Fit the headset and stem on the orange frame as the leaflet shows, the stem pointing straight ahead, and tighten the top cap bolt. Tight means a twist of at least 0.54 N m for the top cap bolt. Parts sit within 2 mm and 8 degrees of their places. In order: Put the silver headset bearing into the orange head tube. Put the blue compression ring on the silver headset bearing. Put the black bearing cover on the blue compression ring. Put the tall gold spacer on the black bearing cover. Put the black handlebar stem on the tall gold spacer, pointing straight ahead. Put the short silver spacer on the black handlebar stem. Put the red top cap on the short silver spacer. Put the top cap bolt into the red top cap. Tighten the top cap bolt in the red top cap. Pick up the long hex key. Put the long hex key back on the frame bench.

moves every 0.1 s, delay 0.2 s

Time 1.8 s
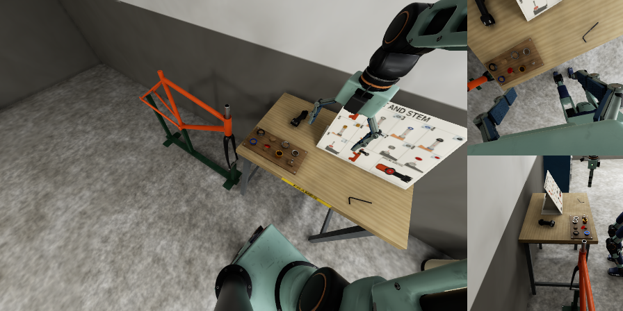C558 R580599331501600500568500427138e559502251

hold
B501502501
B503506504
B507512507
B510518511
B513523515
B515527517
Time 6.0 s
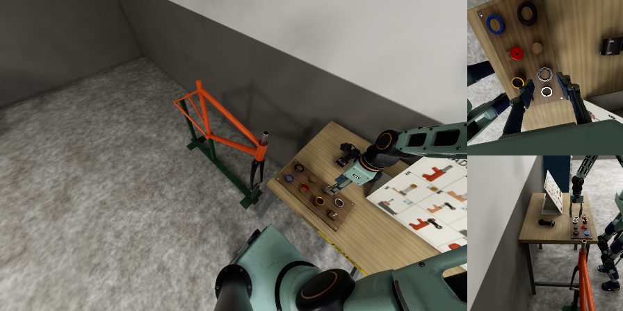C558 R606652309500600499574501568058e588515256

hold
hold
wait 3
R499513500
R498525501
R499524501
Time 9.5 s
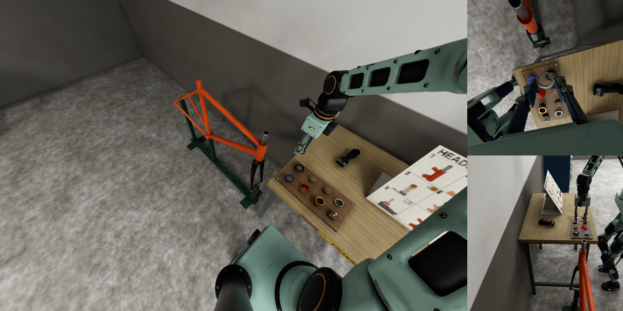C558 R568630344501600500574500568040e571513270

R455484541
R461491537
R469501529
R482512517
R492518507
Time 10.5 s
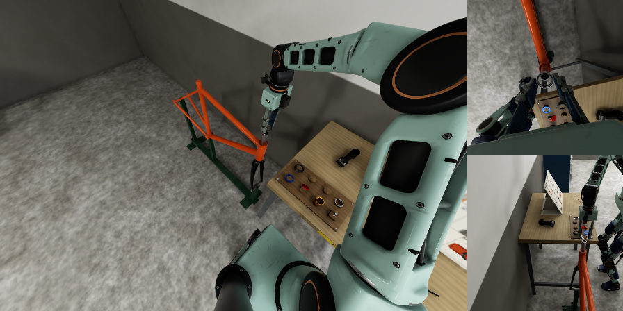C558 R539628371500600500574500568040e561527292

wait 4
R500501500
R499503499
R499505499
R500506500
R500506500
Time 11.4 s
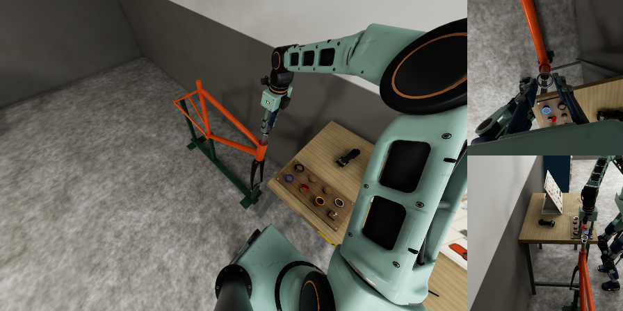C558 R539630371500600500574499568040e561527292

R500506500
R500506499
R500506499
R500505500
R499505500
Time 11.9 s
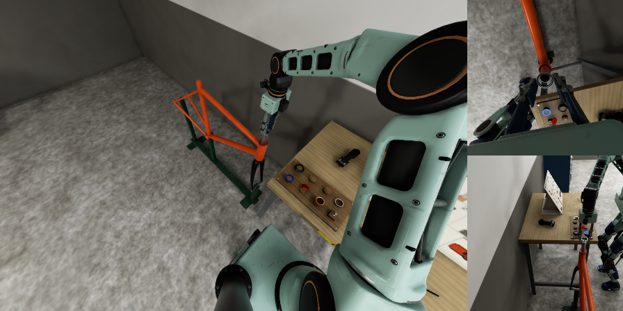C558 R539633371500600500574500568040e561528293

R499505500
R500505500
R500505500
R500505500
R500503500
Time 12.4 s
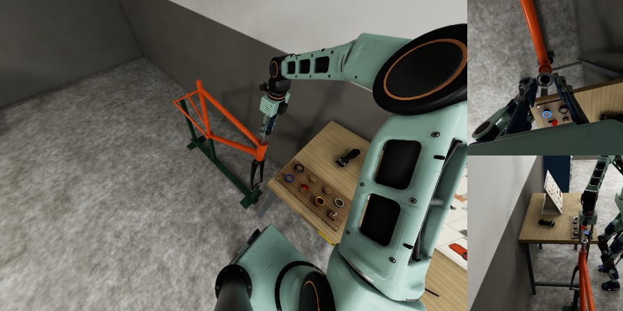C558 R539636371500600500574500568040e561529294

hold
hold
R500510500
R500521500
R500532500
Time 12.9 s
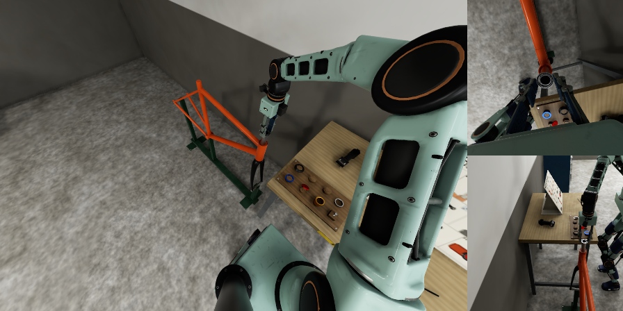C558 R539637371500600501574499568040e561530294

R500536500
R500531500
R500521500
R500512500
R500507500
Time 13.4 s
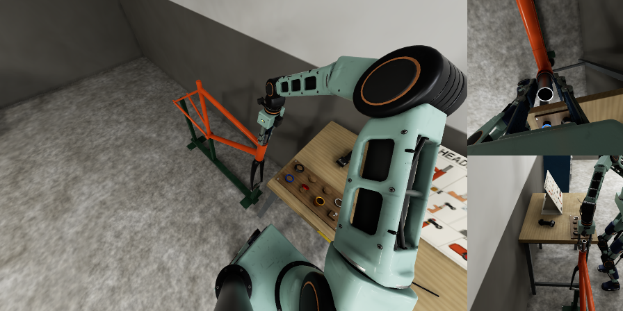C558 R539653371500600500574500568040e561536299

hold
hold
R500500499499500500513
hold
hold
hold
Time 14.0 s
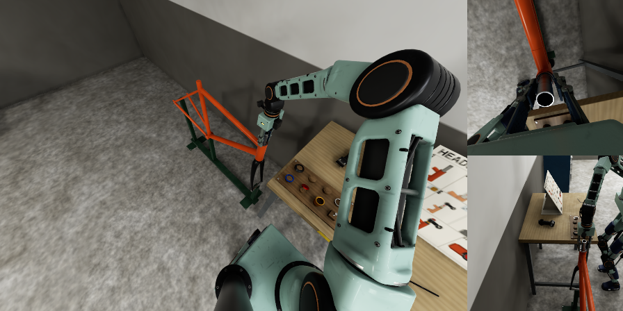C558 R539656371500600500574500568041e561538301

R500500501
hold
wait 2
R500493500
R500485500
R500473500
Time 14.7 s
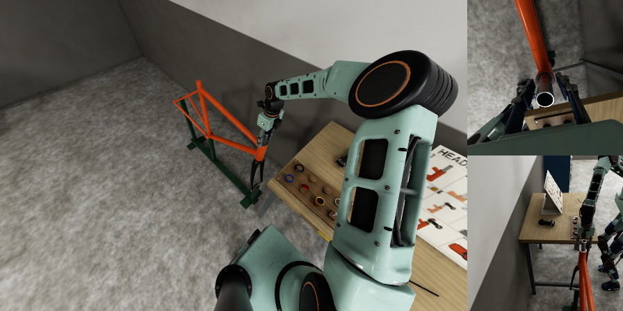C558 R539656371500600500574500568054e561538301

R501464499
R502452498
R503443495
R505438491
R509442483
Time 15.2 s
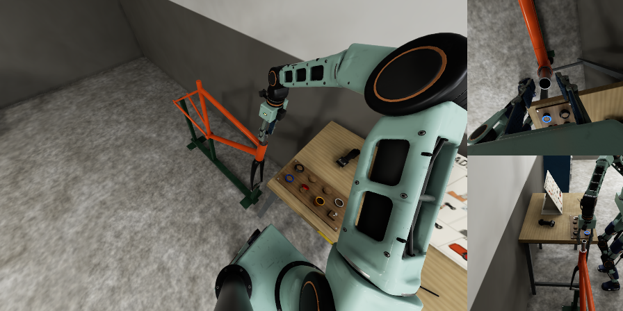C558 R540640370500600500574500567054e561530295

R517459470
R524478459
R526504454e511477463
R526525455
R526538456
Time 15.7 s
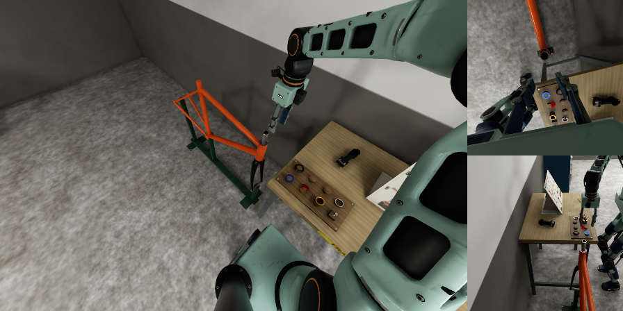C558 R547614358501600500574499568054e562514277

R524541457
R523541458
R523542460
R518539468500500500500
R512536478
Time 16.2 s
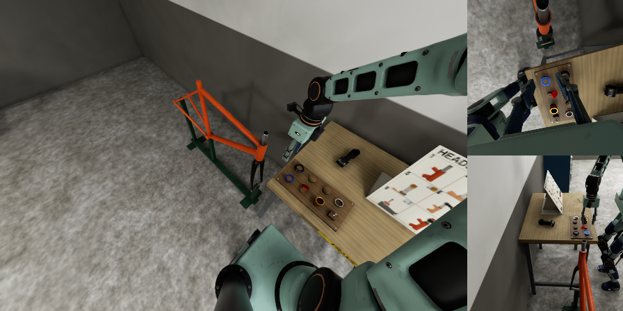C558 R560633334500600500574500568054e567509265

R506531488
R503524495
R501516499
R500509500500500500500
R500504500
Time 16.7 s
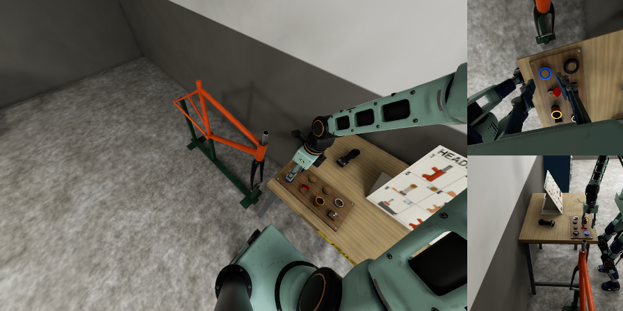C558 R566651323500600500574500568054e572513269

hold
hold
hold
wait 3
R499512501
R498523502
